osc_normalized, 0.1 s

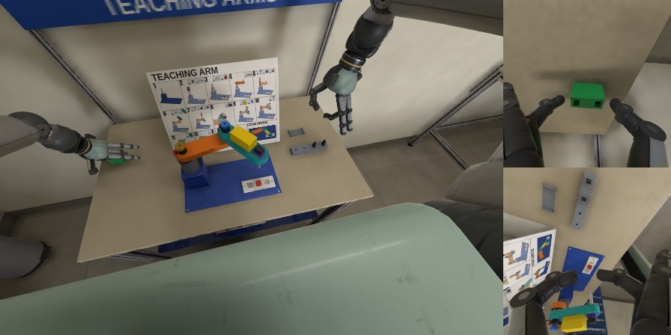R 509 -334 1072, -11 26 -96, -92 -39 0, 25, tips 0 -22 128, 23 101 131, 0 20 130, -23 103 129. L 657 465 862, 34 0 -94, 2 100 0, 69, tips 0 45 145, 23 -103 129, 0 -42 146, -23 -103 129. Base. Camera 122 -15 1486, 49 -11 -86, -22 -98 0

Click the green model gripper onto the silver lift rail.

[0.000, 0.000, 0.000, 0.000, 0.000, 0.000, 0.60, 0.000, 0.000, 0.000, 0.000, 0.000, 0.000, 0.000, 0.000, 0.000, 0.000, 0.000, 0.000, 0.007, 0.001, -0.018, 0.000, 0.000, 0.000, -0.10, 0.000, 0.000, 0.000, 0.000, 0.000, 0.000, 0.000, 0.000, 0.000, 0.000, 0.000, 0.000, 0.000, 0.000, 0.000]
